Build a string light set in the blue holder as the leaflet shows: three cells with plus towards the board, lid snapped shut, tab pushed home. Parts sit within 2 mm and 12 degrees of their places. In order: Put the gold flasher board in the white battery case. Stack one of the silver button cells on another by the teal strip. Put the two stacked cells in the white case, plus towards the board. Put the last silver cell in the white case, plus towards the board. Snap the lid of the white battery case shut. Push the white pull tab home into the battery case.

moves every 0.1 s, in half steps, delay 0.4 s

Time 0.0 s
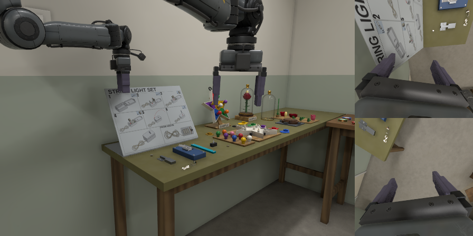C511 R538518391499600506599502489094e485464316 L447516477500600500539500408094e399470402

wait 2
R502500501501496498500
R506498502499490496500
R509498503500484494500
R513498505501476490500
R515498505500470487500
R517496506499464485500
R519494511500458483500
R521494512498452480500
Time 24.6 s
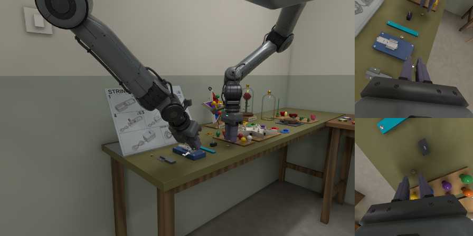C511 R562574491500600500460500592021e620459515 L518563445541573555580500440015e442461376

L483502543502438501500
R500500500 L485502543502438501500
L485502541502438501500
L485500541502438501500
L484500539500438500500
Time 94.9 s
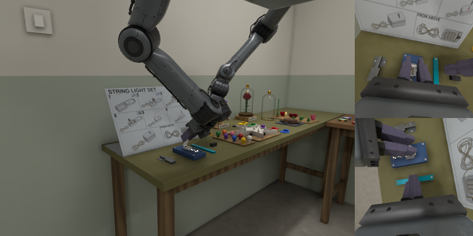C511 R528563482462587468437501578000e604448522 L510564471451563560578500563019e475476411

hold
L497500503
L492496510
L488494515499500497500
L488492517
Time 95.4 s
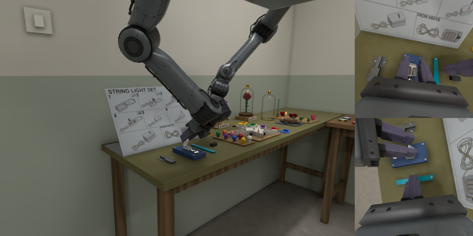C511 R528563482462587468437501578000e604448522 L510564471451563560578500563026e475476411

L490494511
L494496506
hold
hold
L502500501498500499497
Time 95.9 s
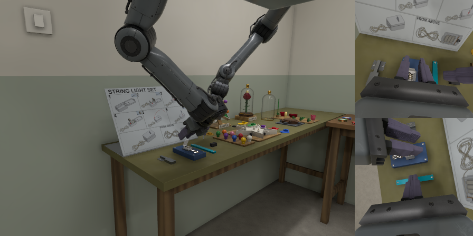C511 R528563482462587468437500578000e604448522 L507562474452564560578500563026e473476410

L502500501498500499496
hold
hold
L500500500500500500497
hold
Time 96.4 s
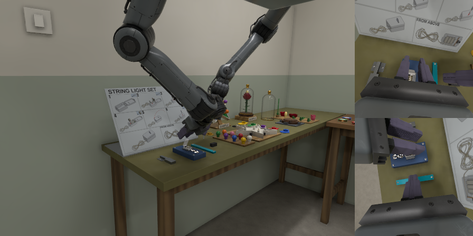C511 R528563482462587468437501578000e604448522 L507562474452564559578500563026e472475409

L500500500500500500497
hold
L500500500500500500497
hold
L500500500500500500497
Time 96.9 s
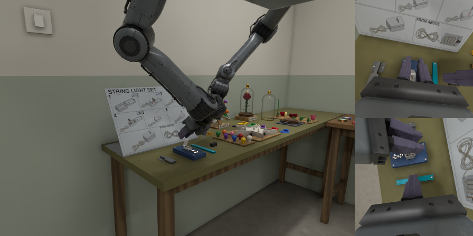C511 R528563482462587468437501578000e604448522 L507562474452565559578500563016e472476409

hold
L500500500500500500497
hold
L500500500500500500497
hold
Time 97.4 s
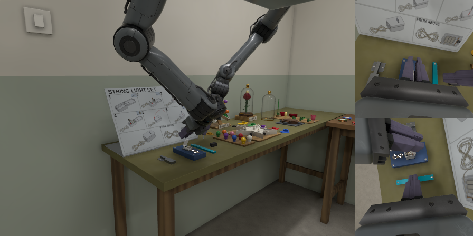C511 R528563482462587468437501578000e604448522 L507562474452565559578500563010e472476409

L501500496
L507502492495500496500
L511506487490500492500
L512508485489500490500
L512508485487500489500
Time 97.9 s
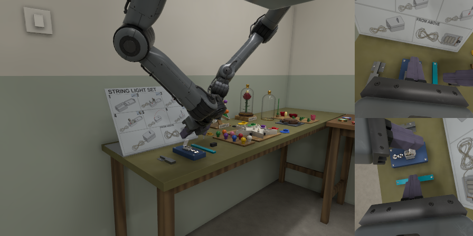C511 R528563482462587468437501578000e604448522 L507562474452565559578500563000e472476409

L508510488485500488500
L508512490486500486500
L508512490485500488500
L507512492487502489500
L506512496489500490500
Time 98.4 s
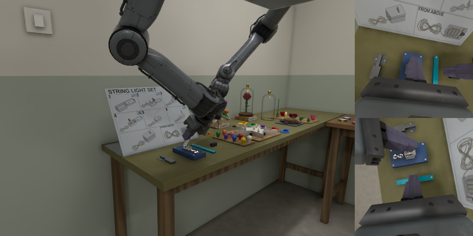C511 R528563482462587468437501578000e604448522 L510564471457574552578500563000e470478402

L504512495490500492500
L501516496494500494500
L501518498496500494500
L501516498497500497500
L501516498
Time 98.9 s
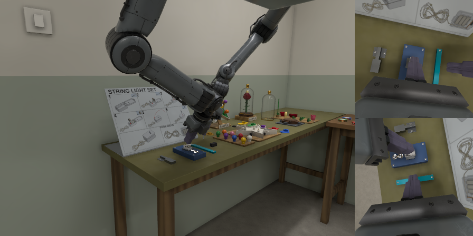C511 R528563482462587468437501578000e604448522 L512567469466584542578500563000e471484390

L501504503500500500510
L501500503500500500505
hold
hold
hold
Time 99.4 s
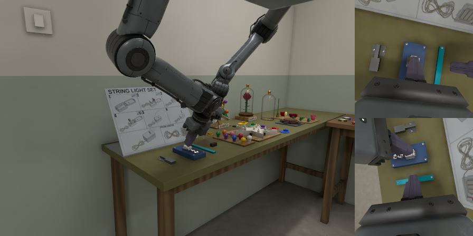C511 R528563482462587468437501578000e604448522 L512569468468586539578500563000e473486386

L500484500500500500540
L498470499500502500500
L492474493503512499500
R498500499 L486484485504522499500
R489500490 L480492478506530500500
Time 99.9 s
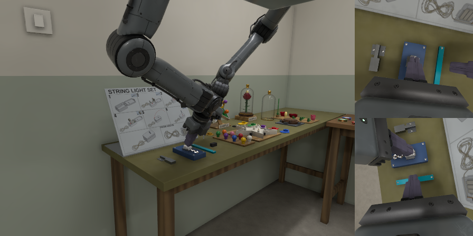C511 R528563482462587468437501578000e604448522 L512569468468586539578500563000e473486386

R477500481 L478498477506534500500
R462500470 L477500475506534500500
R452498462 L482500474504534499500
R446498455 L480500474504534499500
R445500457 L480500474506534500500
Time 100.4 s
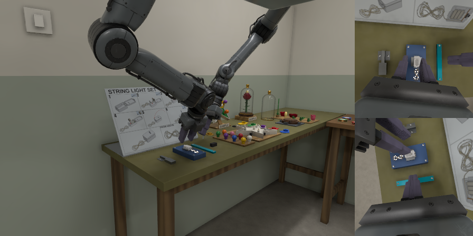C511 R527563481462587468437501578000e604448522 L509564465477585548588498547039e464481382

R453500460 L480500474506534500500
R463502468 L482500474506534500500
R479510482 L483500475506534500500
R492516493 L482500474506534500500
L482500472504534499500
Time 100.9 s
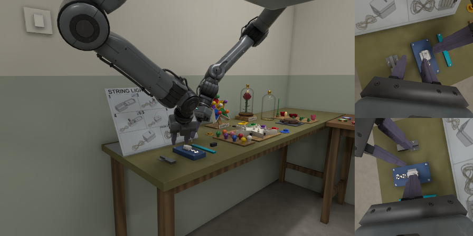C511 R513562470462587468437501578000e592452519 L503564458494582557599496516040e451472375

L480498472504534499500
R499500502 L480500472506534500500
L480502472506534500500
L482500472506534500500
L480498472504534499500
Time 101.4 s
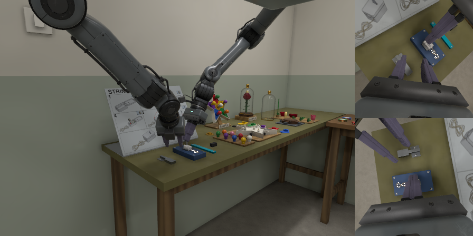C511 R509565466462587468437501578000e587455515 L498564450513579560599496484040e443463369

L482500474504532501500
L485500478504526501500
L489500483503520499500
L491500488503514499500
L498500495
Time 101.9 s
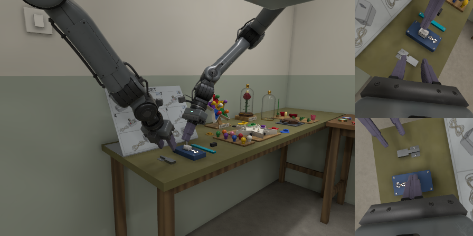C511 R509565467462587468437500578000e587455515 L492563442533575557587499450040e437453365

hold
hold
hold
R500502500
R499504502
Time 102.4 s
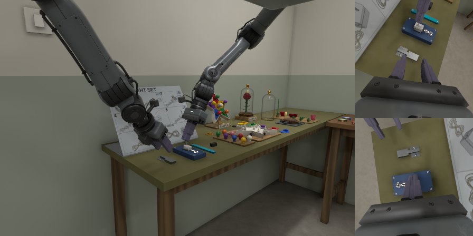C511 R509565467462587468437501578000e587455515 L490563439540574554581500441040e436451364

hold
hold
hold
R501504498
R500506500
R500506500
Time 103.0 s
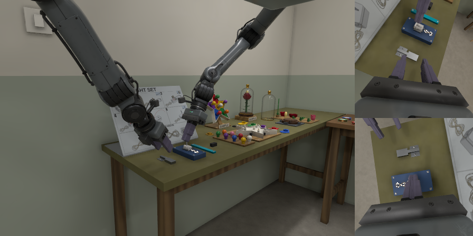C511 R509565467462587468437501578000e587456515 L490563439540574554581500441040e436451364

R502508501
hold
hold
R503508499
R503510497
R503512497
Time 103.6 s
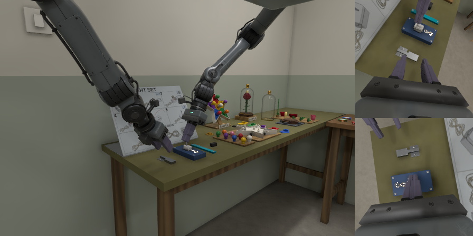C511 R509566467461587468437501578000e587456515 L490563439540574554581500441040e436451364

R503512497
hold
hold
R503512499
R504516499
R504518499
